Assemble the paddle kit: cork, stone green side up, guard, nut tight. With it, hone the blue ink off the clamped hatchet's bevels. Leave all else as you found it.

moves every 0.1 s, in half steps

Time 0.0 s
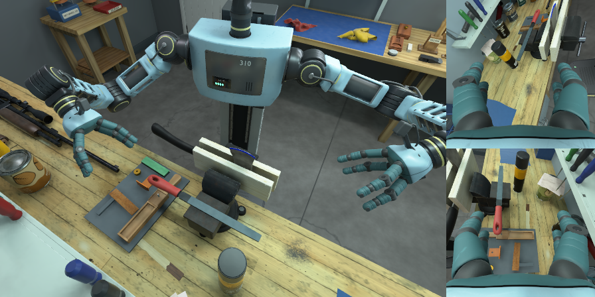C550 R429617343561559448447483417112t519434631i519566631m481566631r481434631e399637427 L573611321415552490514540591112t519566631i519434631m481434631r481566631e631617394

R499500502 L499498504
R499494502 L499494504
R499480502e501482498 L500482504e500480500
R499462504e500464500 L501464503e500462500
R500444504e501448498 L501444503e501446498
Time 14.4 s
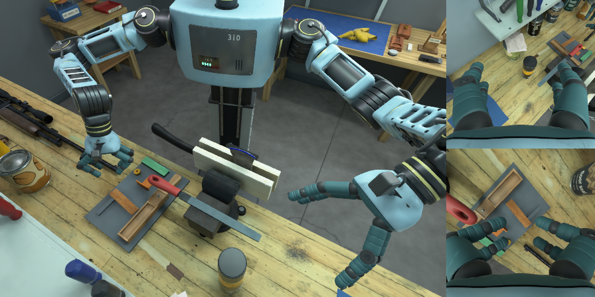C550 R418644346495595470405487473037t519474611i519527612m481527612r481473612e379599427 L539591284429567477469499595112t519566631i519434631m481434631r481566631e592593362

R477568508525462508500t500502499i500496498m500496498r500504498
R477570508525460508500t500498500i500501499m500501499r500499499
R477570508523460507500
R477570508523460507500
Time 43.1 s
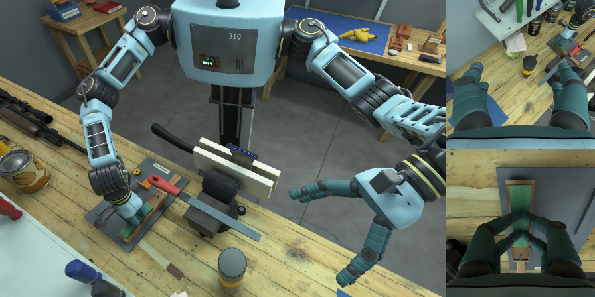C550 R432675326501600499415501552000t519493630i519508630m481507629r481493630e404613397 L539591285429567477469500595112t519566631i519434631m481434631r481566631e592592362

R497512503i500507503r500493503
R497502503t500491503m500509503r500492503
R499492504m500509504r500492504
R499490504t500491504i500508504r500492504
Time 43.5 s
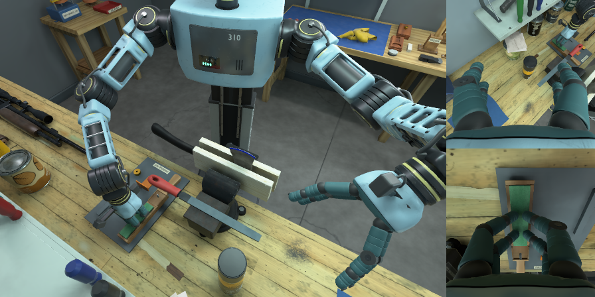C550 R432674326501600499415501552008t518487632i519511632m481512632r481489632e403613398 L539592284429567477469499595112t519566631i519434631m481434631r481566631e592593362

hold
R500494504t500497501i500500501m500500501
Rt500504498i500496498m500496498r500498500
Rt500506498m500495498r500503498
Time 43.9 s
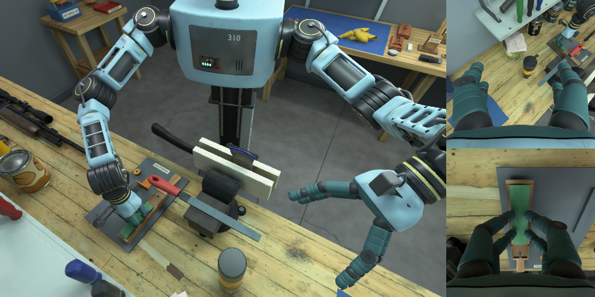C550 R432673326501600499415501552011t518486633i519513633m481513633r481485634e403612398 L539591284429567477469500595112t519566631i519434631m481434631r481566631e593593362

R499498502t500506498m500496498r500505498
Rt500503499i500498499r500505498
Rt500501499i500500499m500499499r500502498
R499498502497500503500t500488500i500512500m500512500r500489499
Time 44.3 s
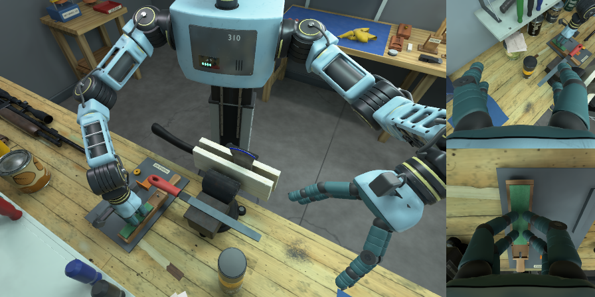C550 R432673326501600499415501552005t518489631i519511631m481511631r481489631e403612398 L539591284429567477469499595112t519566631i519434631m481434631r481566631e593593362

R500496504491500505500t500476500i500524500m500524500r500476500
R502494505486500509500t500476500i500525500m500525500r500475500
R503492508480500511500
R503492508480502511500
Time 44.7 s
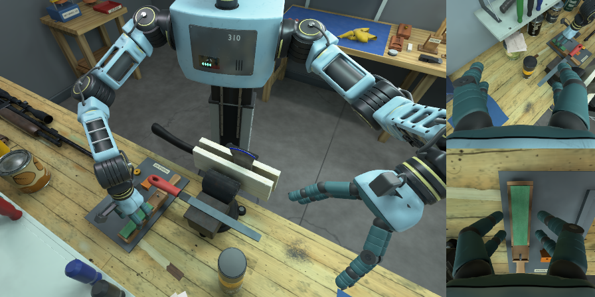C550 R432672326495599491415501552054t518465631i519535631m481535631r481465631e401612400 L539591284429567477469499595112t519566631i519434631m481434631r481566631e593593362

R504494506481500510500
R502496505487500506500t500499500i500501500m500501500r500499500
hold
hold
